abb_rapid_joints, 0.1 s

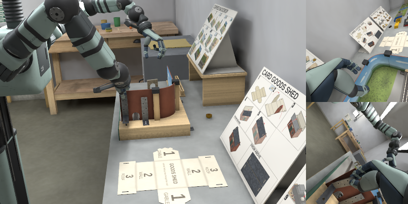R joints 133 24 9 118 -38 -18 -93, 419 -55 161, 11 36 -93, -5 93 35, 0, tips 13 32 104, 20 43 105, 6 43 105, -8 31 50. L joints 120 47 73 98 50 -15 -48, 546 140 261, -13 -28 -95, -91 42 0, 43, tips 12 -11 104, 20 -67 105, 5 -68 106, -8 -34 55. Torso joints 781. Base. Camera 490 -1288 590, 3 94 -35, 100 -5 -5
T_ROB_R: MoveAbsJ [133.0,23.5,8.8,117.8,-37.5,-18.3,-93.3], vmax, fine, tool0;
T_ROB_R: g_MoveTo 0.0;
T_ROB_R: Set_thumb [12.9,32.3,104.0];
T_ROB_R: Set_index [20.2,43.3,105.1];
T_ROB_R: Set_middle [6.0,42.8,105.0];
T_ROB_R: Set_ring [-8.4,31.4,49.7];
T_ROB_L: MoveAbsJ [119.9,47.0,72.6,97.6,50.0,-15.3,-48.2], vmax, fine, tool0;
T_ROB_L: g_MoveTo 43.5;
T_ROB_L: Set_thumb [12.2,-11.0,104.4];
T_ROB_L: Set_index [20.3,-66.6,105.0];
T_ROB_L: Set_middle [5.1,-67.6,105.6];
T_ROB_L: Set_ring [-8.2,-33.9,55.3];
Set_torso [781.4];
Set_base [0.0,0.0,0.0];

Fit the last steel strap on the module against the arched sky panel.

T_ROB_R: MoveAbsJ [133.0,23.6,8.8,117.7,-37.5,-18.5,-93.3], vmax, fine, tool0;
T_ROB_R: Set_thumb [13.6,42.2,100.5];
T_ROB_R: Set_index [18.9,38.6,103.2];
T_ROB_R: Set_middle [5.0,37.2,102.1];
T_ROB_L: g_MoveTo 43.6;
T_ROB_L: Set_thumb [12.3,-11.0,104.4];
T_ROB_L: Set_index [20.2,-66.1,105.0];
T_ROB_L: Set_middle [5.0,-67.6,105.5];
T_ROB_L: Set_ring [-8.1,-34.0,55.0];
Set_base [0.0,0.1,0.0];
